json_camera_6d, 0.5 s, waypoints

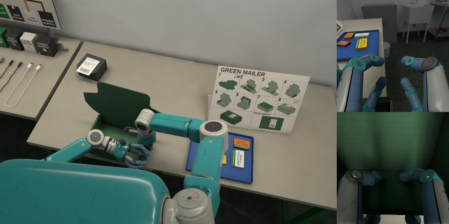R -96 156 1222, -3 58 82, 86 -41 32, 19, tips 0 -23 119, 23 0 120, 0 9 123, -9 0 122. L -101 199 1100, 91 42 6, -4 23 -97, 38, tips 0 28 123, 28 0 123, 0 -23 123, -28 0 123. Base. Camera 1983, 6 -57 -82
{"right": {"position": [-0.096, 0.156, 1.222], "rotation": [-0.517, -0.709, 0.480, 0.855, -0.405, 0.323], "gripper": 0.019, "thumb": [0.000, -0.023, 0.119], "index": [0.023, 0.000, 0.120], "middle": [0.000, 0.009, 0.123], "ring": [-0.009, 0.000, 0.122]}, "left": {"position": [-0.101, 0.199, 1.100], "rotation": [0.420, -0.880, -0.221, -0.036, 0.227, -0.973], "gripper": 0.038, "thumb": [0.000, 0.028, 0.123], "index": [0.028, 0.000, 0.123], "middle": [0.000, -0.023, 0.123], "ring": [-0.028, 0.000, 0.123]}, "base": [0.000, 0.000, 0.000]}

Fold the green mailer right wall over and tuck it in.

{"right": {"position": [-0.096, 0.154, 1.220], "rotation": [-0.517, -0.717, 0.468, 0.854, -0.394, 0.339], "gripper": 0.052, "thumb": [0.000, -0.034, 0.123], "index": [0.031, 0.000, 0.123], "middle": [0.000, 0.031, 0.124], "ring": [-0.031, 0.000, 0.123]}, "left": {"position": [-0.102, 0.197, 1.095], "rotation": [0.424, -0.885, -0.191, -0.031, 0.197, -0.980], "gripper": 0.058, "thumb": [0.000, 0.028, 0.123], "index": [0.028, 0.000, 0.123], "middle": [0.000, -0.043, 0.125], "ring": [-0.028, 0.000, 0.123]}, "base": [0.000, 0.000, 0.000]}
